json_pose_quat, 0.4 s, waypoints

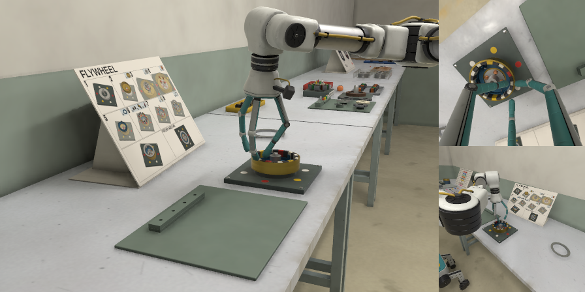R 540 -369 61, 9 -12 -99, 87 50 1, 33, tips 0 -15 199, 13 7 200, -34 20 199. Base. Camera 207 598 356, 39 -88 -26, -91 -41 0
{"arm": {"position": [0.540, -0.369, 0.061], "rotation": [0.069, 0.500, 0.863, -0.032], "gripper": 0.033, "thumb": [0.000, -0.015, 0.199], "index": [0.013, 0.007, 0.200], "middle": [-0.034, 0.020, 0.199]}, "base": [0.000, 0.000, 0.000]}

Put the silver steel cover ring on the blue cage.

{"arm": {"position": [0.541, -0.368, 0.100], "gripper": 0.034, "middle": [-0.035, 0.020, 0.199]}}
